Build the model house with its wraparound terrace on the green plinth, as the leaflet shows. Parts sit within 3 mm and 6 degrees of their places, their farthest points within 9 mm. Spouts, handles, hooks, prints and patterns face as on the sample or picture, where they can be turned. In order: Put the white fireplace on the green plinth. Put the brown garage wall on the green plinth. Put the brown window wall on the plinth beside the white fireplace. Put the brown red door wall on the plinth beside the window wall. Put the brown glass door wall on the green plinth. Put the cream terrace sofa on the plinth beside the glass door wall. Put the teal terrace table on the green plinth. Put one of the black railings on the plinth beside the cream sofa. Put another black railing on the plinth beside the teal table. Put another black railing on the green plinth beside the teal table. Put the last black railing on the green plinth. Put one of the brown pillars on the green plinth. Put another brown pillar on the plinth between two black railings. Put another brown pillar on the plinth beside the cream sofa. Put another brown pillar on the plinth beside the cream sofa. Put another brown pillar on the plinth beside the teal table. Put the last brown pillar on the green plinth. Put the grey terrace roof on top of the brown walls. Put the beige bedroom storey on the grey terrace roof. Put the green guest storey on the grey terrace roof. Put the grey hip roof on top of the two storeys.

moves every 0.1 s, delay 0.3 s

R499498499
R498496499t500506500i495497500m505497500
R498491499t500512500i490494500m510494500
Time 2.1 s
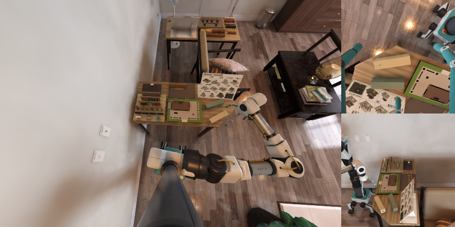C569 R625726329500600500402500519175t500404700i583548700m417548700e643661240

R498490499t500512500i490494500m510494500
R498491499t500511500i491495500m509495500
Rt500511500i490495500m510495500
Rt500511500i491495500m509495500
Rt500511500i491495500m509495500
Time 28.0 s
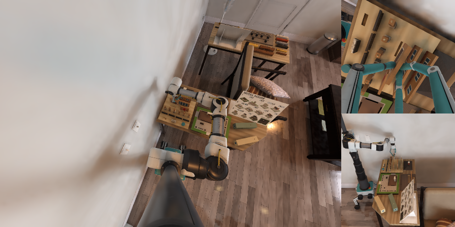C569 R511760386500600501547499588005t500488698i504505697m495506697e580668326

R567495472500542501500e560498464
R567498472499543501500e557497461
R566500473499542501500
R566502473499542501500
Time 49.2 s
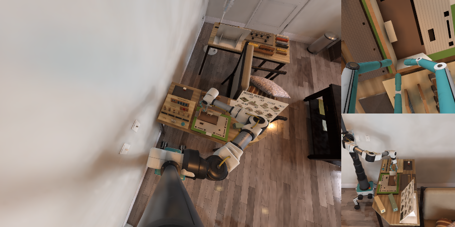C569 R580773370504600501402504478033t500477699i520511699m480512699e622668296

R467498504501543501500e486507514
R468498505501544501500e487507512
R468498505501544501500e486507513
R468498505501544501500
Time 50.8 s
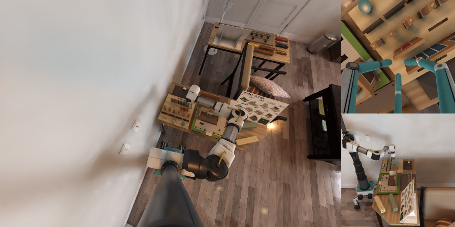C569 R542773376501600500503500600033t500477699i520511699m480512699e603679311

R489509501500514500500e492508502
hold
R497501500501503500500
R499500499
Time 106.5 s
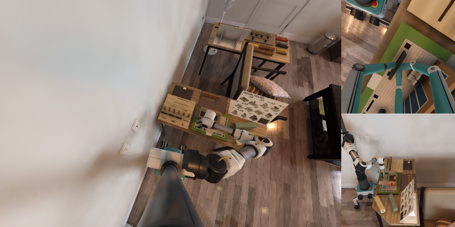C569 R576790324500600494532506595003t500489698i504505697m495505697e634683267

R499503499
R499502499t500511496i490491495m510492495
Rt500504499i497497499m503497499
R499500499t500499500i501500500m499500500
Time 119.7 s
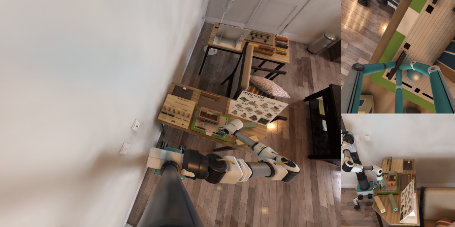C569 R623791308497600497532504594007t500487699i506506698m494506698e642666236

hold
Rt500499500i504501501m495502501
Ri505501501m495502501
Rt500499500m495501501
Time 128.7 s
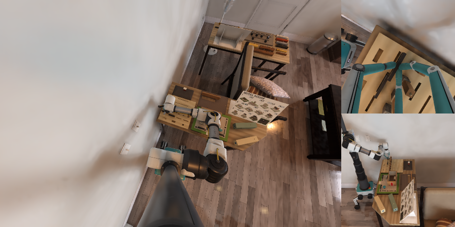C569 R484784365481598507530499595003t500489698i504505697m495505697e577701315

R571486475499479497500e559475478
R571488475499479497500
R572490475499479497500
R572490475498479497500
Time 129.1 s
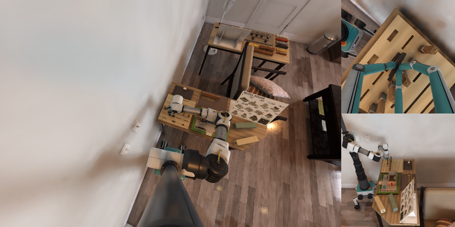C569 R504778359483598503510498599003t500489698i504505697m495505697e595693311

R572491475498479497500
R572490476498479497500e547474464
R572491475498479497500e545474462
R572491475498479497500e542474460
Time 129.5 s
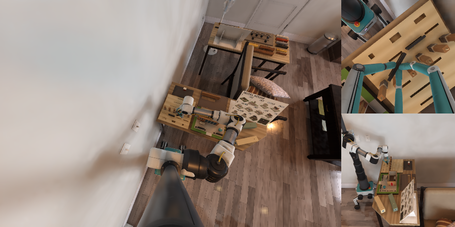C569 R526775351485599499488499599003t500489698i504505697m495505697e611686301

R572491475498479498500e539474458
R572490475498478498500
R572490475498478499500
R572491475497478499500
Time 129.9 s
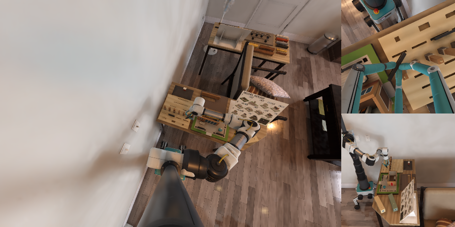C569 R549772344489599495466501594003t500489698i504505697m495505697e624678289

R572491475497479499500
R572490475497479499500
R572490475497479499500
R572490475497479499500
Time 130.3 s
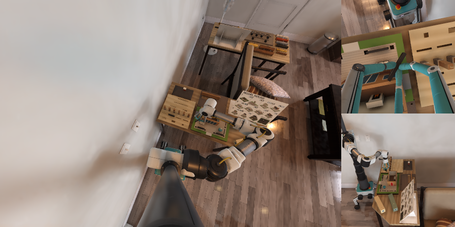C569 R574770336491599490443504582003t500489698i504505697m495505697e634672276

R572491475497479499500e515482458
R572491476497479500500e512483462
R571493476497479500500
R571496476497479501500
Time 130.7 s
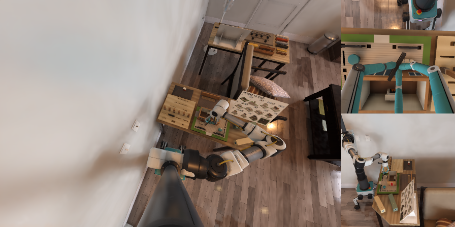C569 R597767328495599485426506568003t500489698i504505697m495505697e639667262

R568503476497480501500
R565510477497481501500
R558521479497482500500
R551530482497484500500
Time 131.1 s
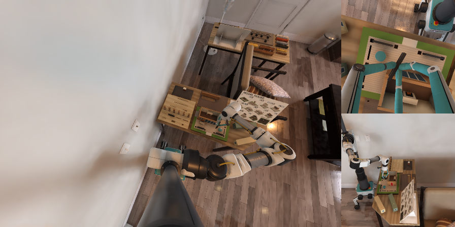C569 R617766322497598482415507552003t500489698i504505697m495505697e642663252

R540541486498488500500
R529547490499491500500
R518546493e497512514
R509540495e496513515
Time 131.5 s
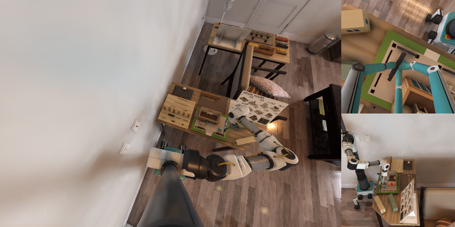C569 R634774316499598478407507536003t500489698i504505697m495505697e642664249

R504527498500498499500
hold
hold
hold
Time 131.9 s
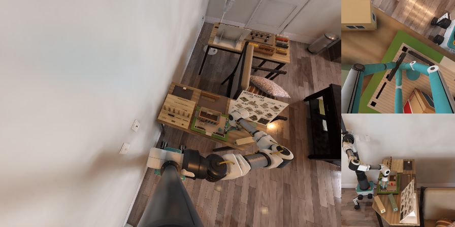C569 R638789315500597477405507532003t500489698i504505697m495505697e641668252

hold
hold
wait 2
R498498499
hold
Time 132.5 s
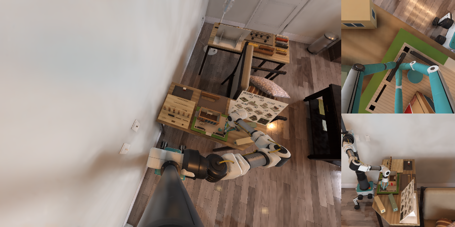C569 R639790315501597478405508531003t500489698i504505697m495505697e641669253

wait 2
R497498500
R496499500
hold
R497500499
R498501499
R499502499
R499503499
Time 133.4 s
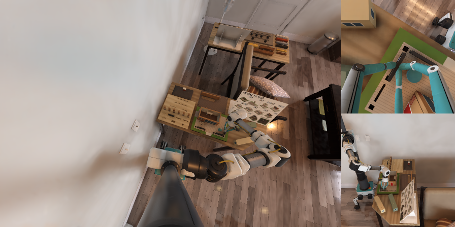C569 R638790315501597478405508531003t500489698i504505697m495505697e641669253

R499503499
R498502499
R499502499t500511496i490492495m510492495
R499500499t500504499i497497499m503497499
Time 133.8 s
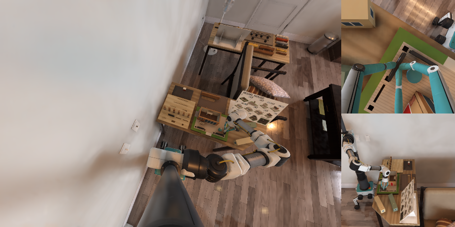C569 R638791315501597478405508531003t500489698i504505697m495505697e640669254

R499499499t500499500i501500500m499500500
R499497499t500499500i501501500m499501500
R499496499t500499500i501501500m498501500
Rt500498500i502501500m498501500
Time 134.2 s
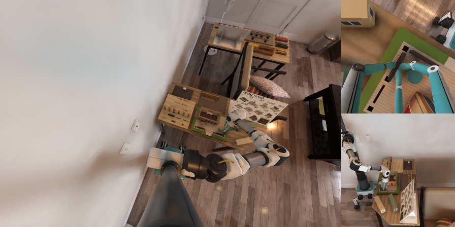C569 R638792315501597478405508531005t500488699i505505697m495505697e640670254

Rt500497500i503501500m497501500
Rt500498500i502501500m498501500
Ri505501501m496501501
Rt500499500i505501501m496501501
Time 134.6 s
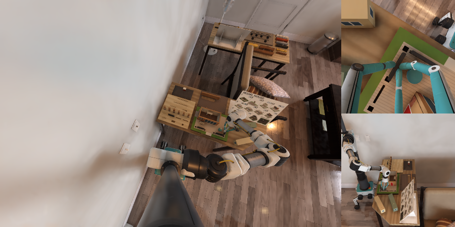C569 R638791315501597477405508531010t500485699i507507698m492507697e640669254

Ri505501501m496501501
R498497499t500502500i500499501m499499501
R498492499t500504500i498498501m501498501
R499486499m502498501
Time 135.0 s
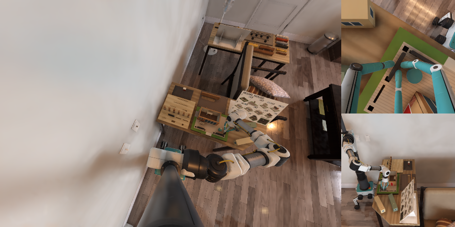C569 R638791315501597478405508531018t500483699i512508698m488508698e640669254

R499485499502500500500t500504500i496498500m503498500
R500487498505500500500t500504500i496498500m504498500
R500492497508500500500t500504500i496498500m504498500
R500495496511501500500t500504500i496498500m504498500
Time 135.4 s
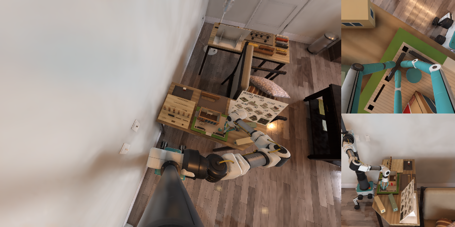C569 R638789315501597478405508531013t500487699i511506699m489506699e641668252

R500498495512501500500t500504500i496497500m504498500
R500498495512501500500t500504500i496497500m504498500
R500498495512501500500t500504500m504498500
R499498496510500500500t500502499i496497498m504498498
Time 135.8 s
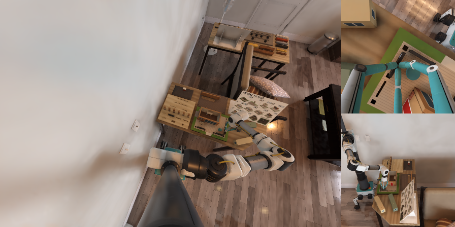C569 R638787315500599486405505532002t500493699i506504699m493504699e642666245

R499501497507500500500t500505498i492496497m507496497
R499504498
R498507499i493496497
R498508500
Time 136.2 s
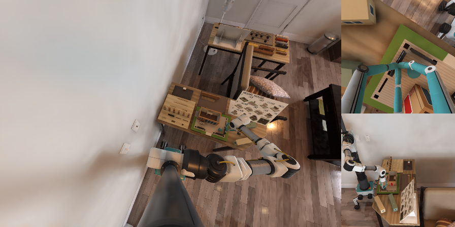C569 R639787315500600498406501533000t500494699i505503700m495503700e643664238

R498508500
R498510499
R499511499
R499512499
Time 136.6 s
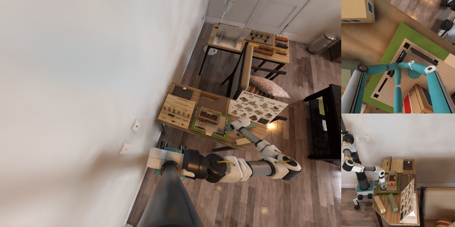C569 R638789315500600500406500533000t500494699i504503700m495503699e643664239

hold
hold
R499509498500500501500t500516494i480489492m519490492
Rt500528487i466482482m533482482
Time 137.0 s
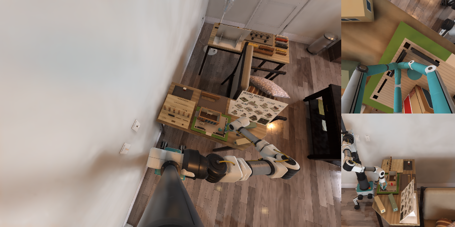C569 R639790316500600500406500533000t500494699i505502699m496502699e643665240

Rt500533483i459478475m539479476
Ri460479476
R499507498t500532484
R499499499
